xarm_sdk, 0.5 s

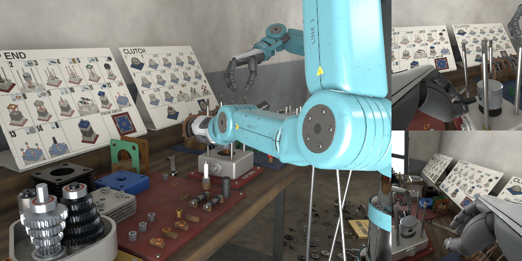R 516 -29 210, -32 39 -86, 52 84 19, 21, tips 15 29 125, 21 65 125, 4 65 125. L 386 174 92, 45 -52 -73, -89 -34 -31, 1, tips 17 -35 124, 16 -57 126, 7 -45 63. Base. Camera -312 704 340, 80 -55 -23, -57 -82 -1
right.set_servo_cartesian([515.6, -29.4, 210.4, 167.8, -28.2, 154.2])
right.set_gripper_position(185)
right.move_thumb(15.0, 28.7, 124.6)
right.move_index(20.8, 64.7, 125.0)
right.move_middle(4.2, 64.6, 125.0)
left.set_servo_cartesian([385.6, 173.9, 91.5, -156.9, -37.7, -83.8])
left.set_gripper_position(9)
left.move_thumb(16.7, -35.1, 124.5)
left.move_index(15.8, -57.5, 125.7)
left.move_middle(6.6, -44.8, 63.4)
base.move(0.0, 0.0, 0.0)

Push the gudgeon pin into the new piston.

right.set_gripper_position(183)
right.move_thumb(15.5, 29.3, 124.3)
right.move_index(20.8, 64.7, 124.9)
right.move_middle(4.2, 64.8, 125.1)
left.set_servo_cartesian([389.7, 163.3, 91.6, -156.9, -37.6, -83.8])
left.set_gripper_position(0)
left.move_thumb(17.5, -42.3, 122.6)
left.move_index(16.8, -50.3, 123.6)
left.move_middle(6.6, -44.8, 63.6)
base.move(0.0, -0.1, 0.0)
